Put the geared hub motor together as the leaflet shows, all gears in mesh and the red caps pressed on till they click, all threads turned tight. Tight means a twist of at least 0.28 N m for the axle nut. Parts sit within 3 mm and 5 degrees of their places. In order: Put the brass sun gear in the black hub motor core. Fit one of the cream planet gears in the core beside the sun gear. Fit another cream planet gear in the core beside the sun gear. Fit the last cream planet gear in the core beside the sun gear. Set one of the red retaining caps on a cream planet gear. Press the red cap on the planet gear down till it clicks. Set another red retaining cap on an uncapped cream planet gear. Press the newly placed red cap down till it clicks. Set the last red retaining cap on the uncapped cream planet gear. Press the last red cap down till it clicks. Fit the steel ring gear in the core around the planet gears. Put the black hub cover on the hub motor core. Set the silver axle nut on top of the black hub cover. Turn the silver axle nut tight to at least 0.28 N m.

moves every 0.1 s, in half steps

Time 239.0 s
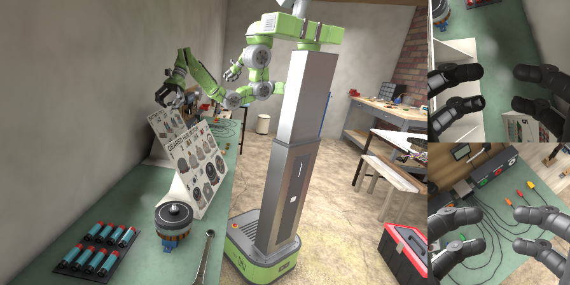C521 R526541706456578544570499571026t518479631i518521630m482521631r482478631e597542637 L452555483475582448410500543024t519519631i518479630m482480630r482520630e525551537

L513514600500526500500i500505500m500505500r500495500
L513518607500528500500t500498500i500504500
L513518604502530501500t500501499i500503499m500503499r500497499
L511520603502530501500t500495497i500511495m500511495r500490495
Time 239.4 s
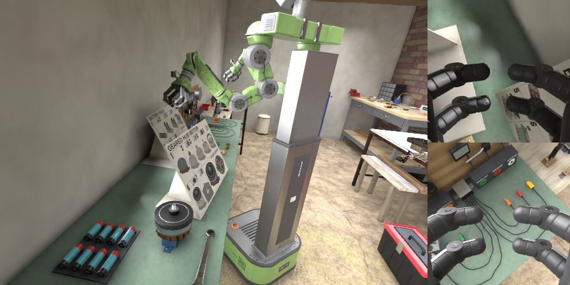C521 R527542707456578544570499571026t518479631i518521630m482521631r482478631e597542637 L454558505465581453420500560016t519516630i518484630m482485630r482515630e535555544

L510522605500530500500t500500499i500502499m500502499r500498499
L511524607500530500500t500495498i500508497m500508497r500492497
L511524607502532501500t500502502i500495503m500495503r500505503
L512526606502532501500r500505503
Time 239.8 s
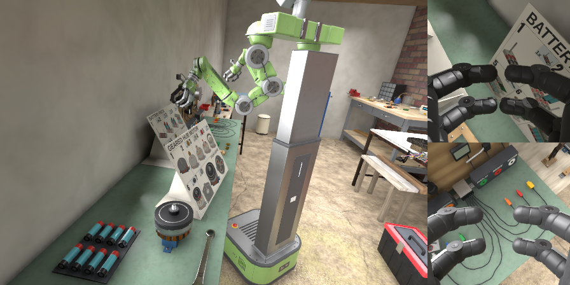C521 R526541706456578544570499571026t518479631i518521630m482521631r482478631e597542637 L455563527455581461435500576006t519512629i518490628m482491628r482509628e545559547

L512526606501532498500
L510528605500532500500i500498501
L510530605502532501500
L511532603502532501500
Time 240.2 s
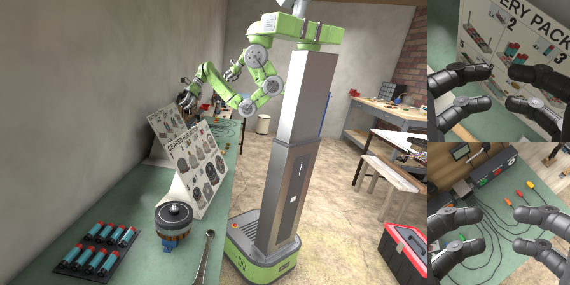C521 R526541706456578544570499571026t518479631i518521630m482521631r482478631e597542637 L457568550448580472453501588014t519515631i518485631m482485631r482515631e550561547

L511532603502532501500
L511534603502530501500
L511536603502530501500
L510538602502532501500
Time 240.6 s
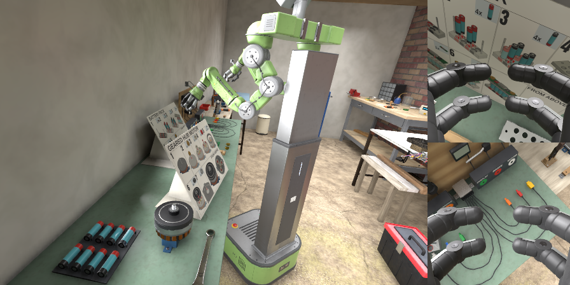C521 R526541706456578544570499571026t518479631i518521630m482521631r482478631e597542637 L459576572442580483473501596014t519515631i518485631m482485631r482515631e552564546

L510538602502532501500
L511540600502530501500
L509542599502530501500
L507546598502530501500
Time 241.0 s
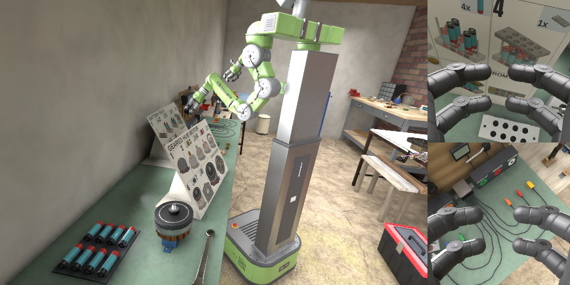C521 R526541706456578544570499571026t518479631i518521630m482521631r482478631e597542637 L460584593439579496495501600014t519515631i518485631m482485631r482515631e550567548

L507548598503528502500
L509550596503528502500
L506550597502528501500
L501552593502526501500
